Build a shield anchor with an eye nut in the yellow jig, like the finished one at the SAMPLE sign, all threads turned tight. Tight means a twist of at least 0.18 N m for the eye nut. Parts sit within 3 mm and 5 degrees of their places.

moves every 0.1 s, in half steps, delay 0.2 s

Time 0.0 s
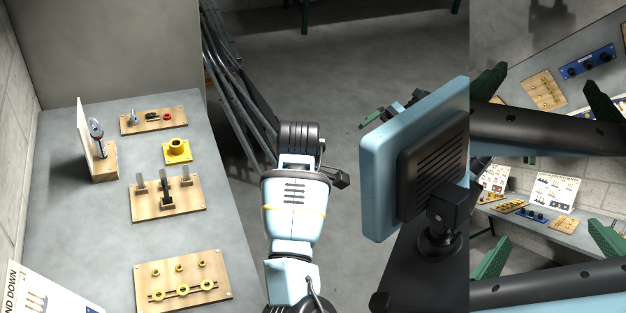C542 R586714494424507435437467570110e644784522 L522696412500600501453501412110e519678345

hold
R500496500 L500496500
R500486500e513484501 L501486498e503486499
R503474499e520470499 L503474499e505472498
R503464499e520460499 L503462499e508462497
R500454500e518452503 L502454501e511458500
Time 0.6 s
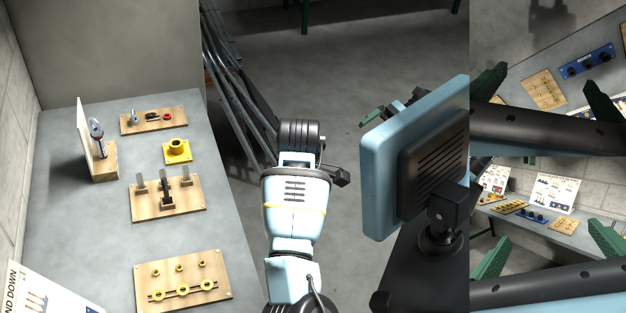C542 R586710494424507435437467570110e647780523 L522693412500600501453501412110e520675345

R500444500502500501500e516442508 L500444500501500503500e514452503
R500450500e511448504 L500450500e511454500
R501454498e511452500 L501454498e509456499
R500456500e510456497 L500456500e508456501
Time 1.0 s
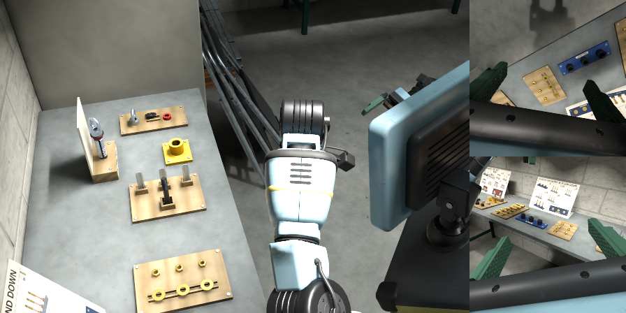C542 R587700494424507435437466570110e650769524 L523681412499600501453500412110e522665345

R502456501499500502500e508456497 L502456501e508456501
R502456501e508458497 L502456501e508458501
R500456500e507454498 L503456499e509458499
R500462500e506458496 L501460498e507460498
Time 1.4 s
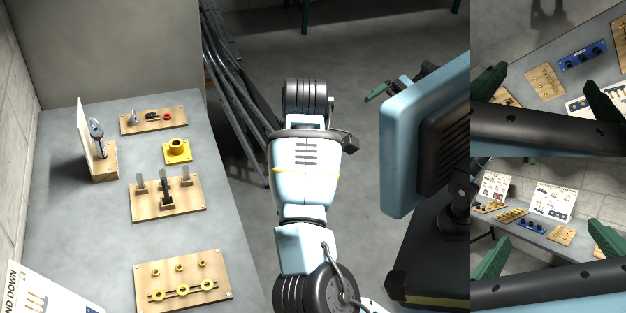C542 R587690494424506435437466570110e652759524 L523671412499600501453501412110e524656345

R500462500e507458494 L500462500e505460498
R500458500e507456494 L500460500e507458498
R500458500e509454495 L500458500e509458499
R500460500e509456493 L500458500e508460501
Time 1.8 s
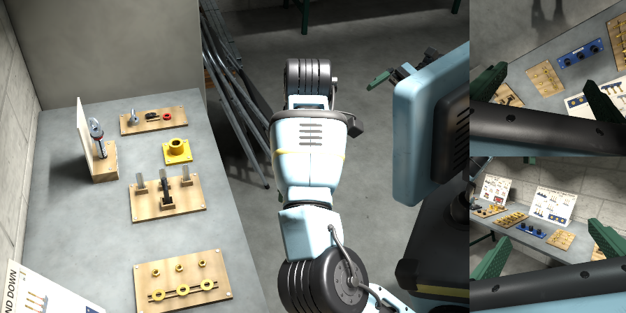C542 R587680494424506435437466570110e653749523 L523662412499600501453500412110e525647345

R500462500e510456491 L499462502e507460498
R499468502e511460487 L497468501e507462498
R497480503501500498500e516468482 L495480502e506466496
R495492502499500497500e514480486 L494492504499500497500e503480499
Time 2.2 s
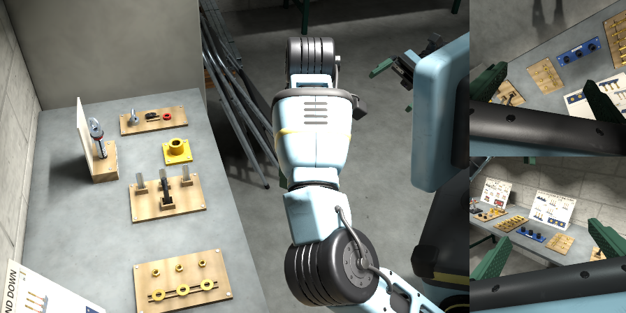C542 R587672494424506435437466570110e655740521 L523654412499600501453500412110e527638345

R495500502e510492496 L495502502
R497504501e506500502
Re500498504
hold
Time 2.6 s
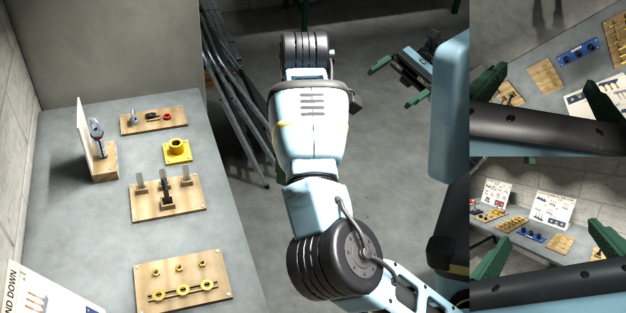C542 R586672494424506435437467570110e658738519 L522654413501600500453500412110e527636345

hold
R500498500 L500498500
B501498502
B503495504
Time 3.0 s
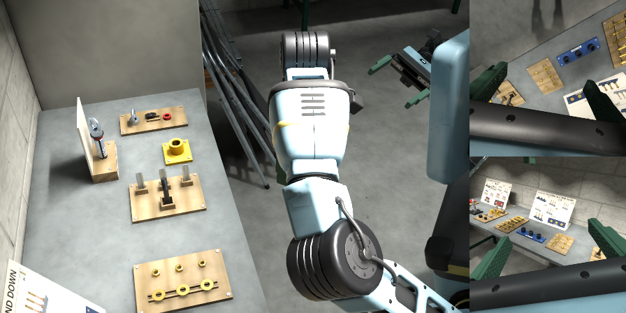C542 R586671494424506435437467570110e657737519 L522654412500600501453501412110e527636345

B505492507
B507489509
B509486511
B510484513
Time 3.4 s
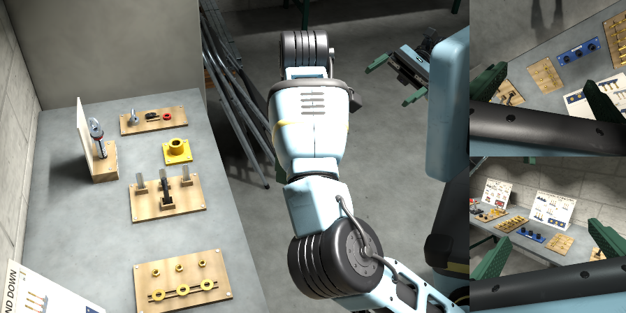C542 R584671497426506433436467569110e655737523 L521654414500600501454501411110e528636347

B512482516
B514480518
B515477520
B516475521
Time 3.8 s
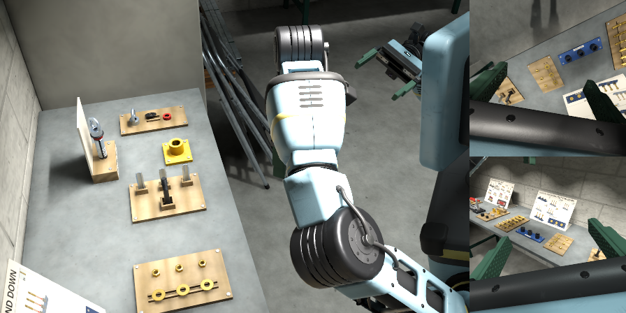C542 R579671503428506431433467566110e650737531 L520654418500600501458501409110e529636350

B518473523
B519471525
B520469527
B522467528
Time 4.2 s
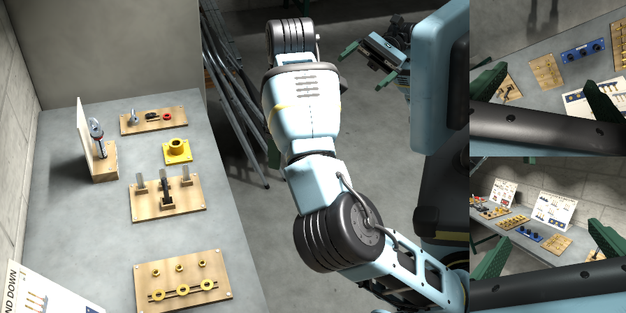C542 R569671514434506425428467561110e636737549 L516653425500600501465501406110e531636359

B523466529
B523465530
B524464531
B525462532
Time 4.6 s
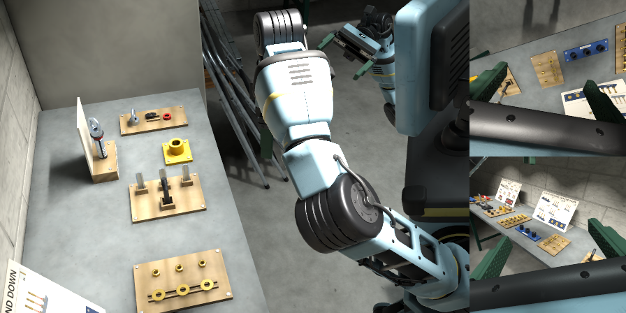C542 R556671526441506420423467554110e620737566 L512654433500600501473501404110e532636368

B525462533
B526462533
B526461534
B526460534
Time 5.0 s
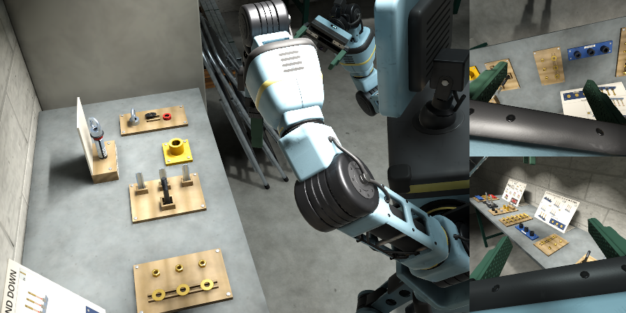C542 R541671538449506414418467547110e601737585 L506654441500600501483501401110e533636378

B526461534
B526461534
B526462533
B525462532
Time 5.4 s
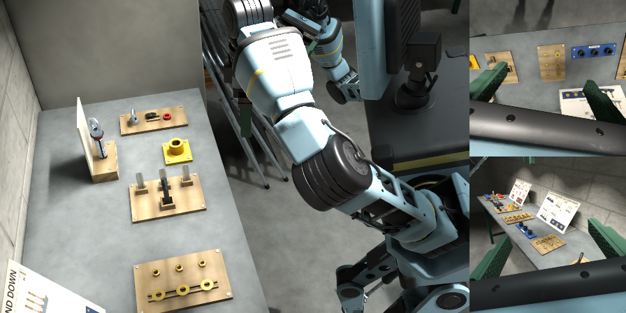C542 R524671549458506409413467538110e578737601 L499653448500600501493501400110e532636389

B524464531
B524465531
B523465530
B522466529
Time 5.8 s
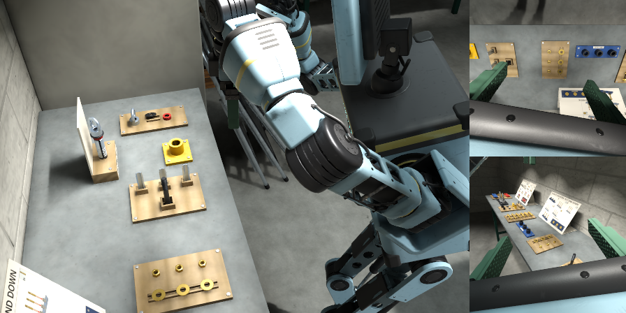C542 R507671558467506406410467529110e556737615 L492653455500600501503501400110e531636399

B521468527
B520470526
B519472525
B517474523
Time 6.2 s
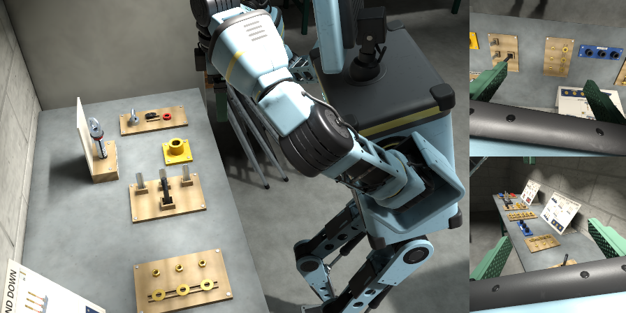C542 R491671564475506403408467521110e535737625 L485653460500600500512501401110e528636408

B516475520
B515477519
B513480517
B511483515
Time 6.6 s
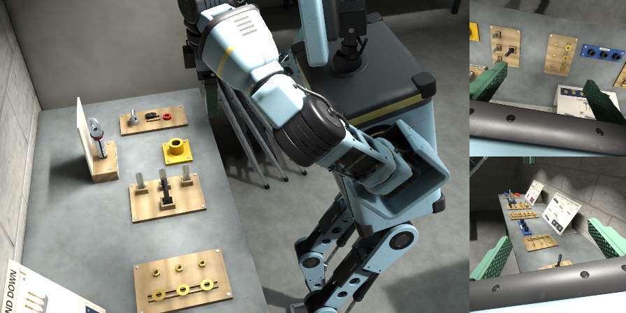C542 R479671567482506402407467515110e519737631 L480653463500600501518501402110e526636414

B509485513
B508488511
B506490508
B504493506
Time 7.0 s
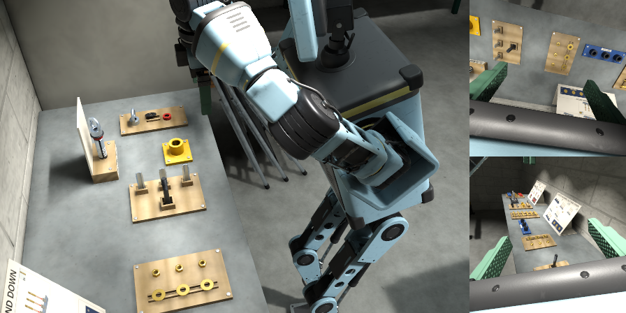C542 R471671569486506401406467512110e509737635 L476653465500600500522501402110e525636418

B503496503
hold
hold
hold
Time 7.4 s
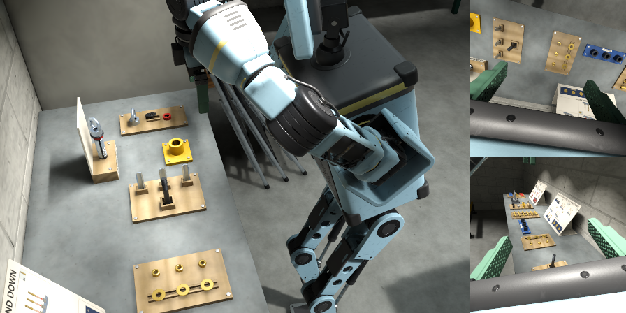C542 R469671570487506401406467511110e506737636 L475653466500600500523501403110e524636419

hold
hold
hold
hold
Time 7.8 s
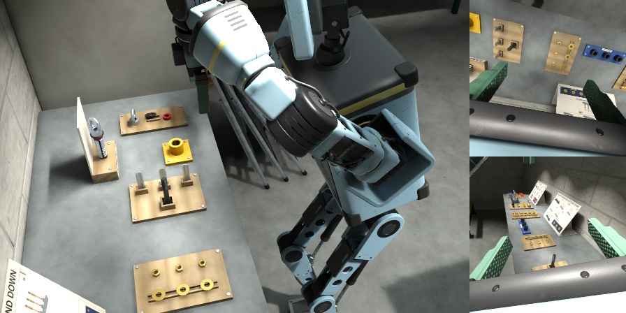C542 R469671570487506401406467511110e506737635 L475653466500600500523501403110e524636419

hold
R499500497
R496504494501500496500
R493506491501500492500e493500495
R489508485502500490500e487502490
R485512479503498488500e485500488
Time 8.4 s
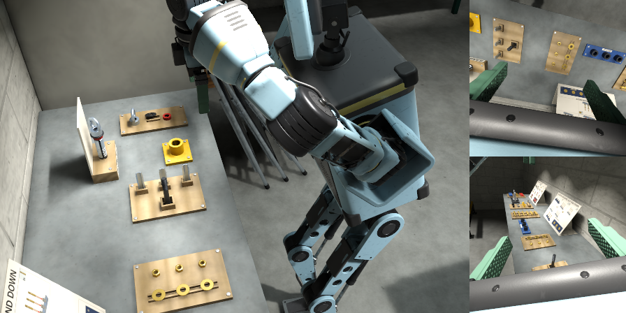C542 R469672569487507401406469510110e505737635 L475653466500600500523501403110e524636419

R482516474504498484500e484498487
R479518466506500481500e480498486
R477524461506500479500e476498484
R476524456509500478500e473494481
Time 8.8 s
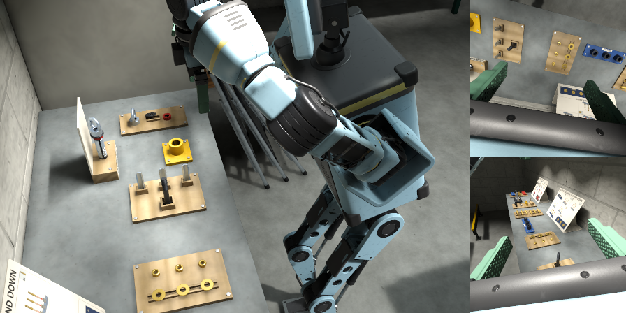C542 R465675564489511401403479509110e501737632 L475653466500600500523501403110e524636419

R477528450510500474500e471492480
R477530444513500473500e470490477
R477536439514502471500e467492474
R480536436515502472500e467488474
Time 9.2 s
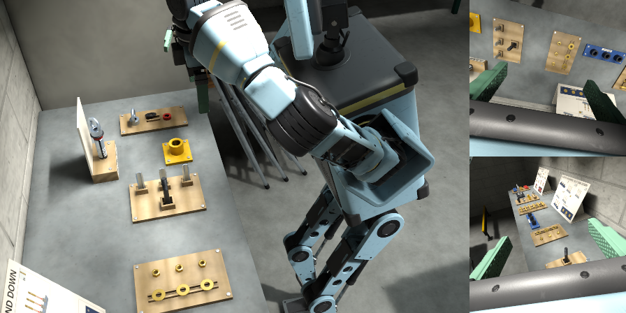C542 R460680553492519402400496507110e495735628 L475653466500600500523501403110e524636419

R481542434517504472500e465486473
R484540431521506474500e464482471
R487546430523506475500
R489546431525508475500
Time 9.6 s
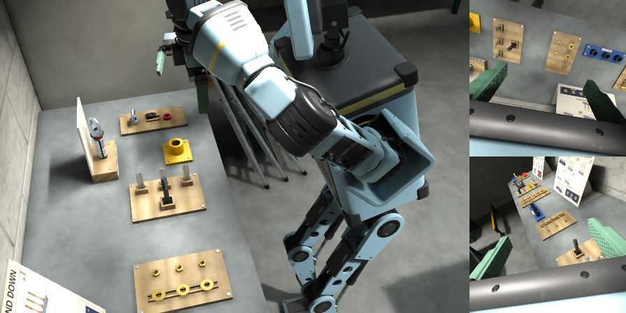C542 R456688539496533406402517510110e487732622 L475654466500600500523501403110e524636419

R490552432527512476500
R493552435527514481500e466472472
R495554438526514482500e468468472
R494556444528516483500e471468471
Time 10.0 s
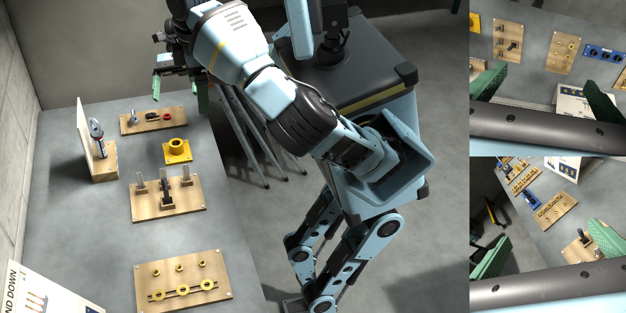C542 R454699523498551414407531521110e480727614 L475654466500600500523500403110e524636419

R494554450529518488500e471466469
R494554457529520492500e473466470
R492554465528522494500e474466473
R490552470527522498500e478464474
